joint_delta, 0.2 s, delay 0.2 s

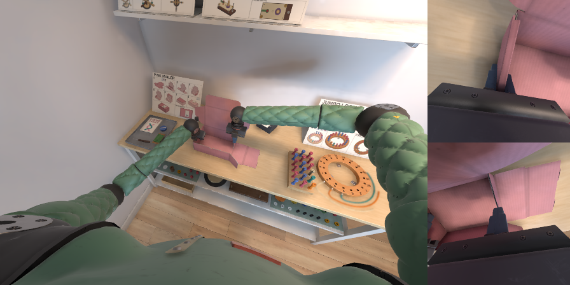R joints 77 29 -104 96 75 -71 85, 739 -36 96, 0 0 -100, -23 -97 0, 0. L joints 23 29 -35 99 27 -77 23, 791 200 26, 40 -9 -91, -23 -97 0, 9. Torso joints 846. Head 8 50. Camera 135 11 800, 63 9 -77, 14 -99 0

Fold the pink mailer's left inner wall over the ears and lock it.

R488497493502483510511501 L493497498485499528492499 T499
